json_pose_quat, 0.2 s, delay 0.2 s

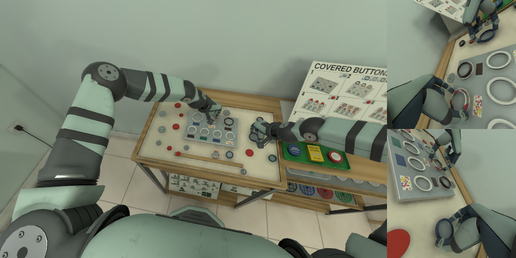R 514 -199 24, 0 0 -100, 91 41 0, 27, tips 13 11 105, 12 65 106, 5 36 62, -8 34 56. L 573 -5 41, -1 -1 -100, -76 65 0, 31, tips 13 -8 105, 12 -66 105, 5 -38 53, -8 -36 47. Base. Head 10 57. Camera 124 11 622, 53 9 -84, 17 -98 0
{"right": {"position": [0.514, -0.199, 0.024], "rotation": [0.001, 0.543, 0.840, -0.002], "gripper": 0.027, "thumb": [0.013, 0.011, 0.105], "index": [0.012, 0.065, 0.106], "middle": [0.005, 0.036, 0.062], "ring": [-0.008, 0.034, 0.056]}, "left": {"position": [0.573, -0.005, 0.041], "rotation": [0.006, 0.416, -0.909, 0.003], "gripper": 0.031, "thumb": [0.013, -0.008, 0.105], "index": [0.012, -0.066, 0.105], "middle": [0.005, -0.038, 0.053], "ring": [-0.008, -0.036, 0.047]}, "base": [0.000, 0.000, 0.000], "head": [0.174, 0.995]}

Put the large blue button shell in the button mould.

{"right": {"position": [0.516, -0.191, 0.038], "gripper": 0.011, "thumb": [0.014, 0.022, 0.104], "index": [0.014, 0.054, 0.104], "middle": [0.005, 0.036, 0.059], "ring": [-0.009, 0.034, 0.052]}, "left": {"position": [0.571, 0.000, 0.054], "gripper": 0.037, "thumb": [0.013, -0.006, 0.105], "index": [0.012, -0.074, 0.105], "middle": [0.005, -0.036, 0.060], "ring": [-0.008, -0.034, 0.054]}}
